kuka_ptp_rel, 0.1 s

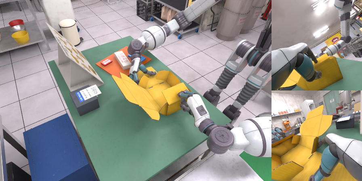R joints 25 38 -19 84 100 -57 -14, 637 -211 9, -22 76 -62, 93 35 10, 119, tips 24 -46 129, 29 118 154, 6 176 138. L joints 42 37 -47 81 142 -65 -98, 602 43 85, -6 -81 -59, 4 59 -81, 21, tips 21 -29 153, 22 -87 155, 9 -54 93. Torso joints 552. Base. Camera 1068 398 731, -35 -60 -72, -86 52 -1

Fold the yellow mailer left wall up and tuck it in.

R: PTP_REL {A1 0.14, A2 -0.13, A3 0.06, A4 -0.25, A5 0.19, A6 -0.27, A7 -0.79}
R: SET_index({index_x 0.9, index_y -3.2, index_z 0.5})
L: GRIP(16.7)
